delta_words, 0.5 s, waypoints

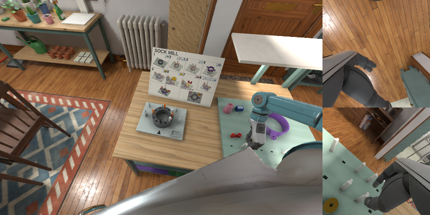R 419 635 252, 0 100 0, -17 0 -99, 15, tips 15 25 124, 15 68 125, 6 43 74. L -254 787 -476, 15 25 -96, 18 -96 -22, 96, tips 15 12 123, 21 -106 124, 4 -106 125. Base. Head -21 54. Camera 1505, 0 81 59, 100 0 0

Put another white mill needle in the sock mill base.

R down 20 away 1 cw 1 close 1t500500500i500500500m500500500 L right 0
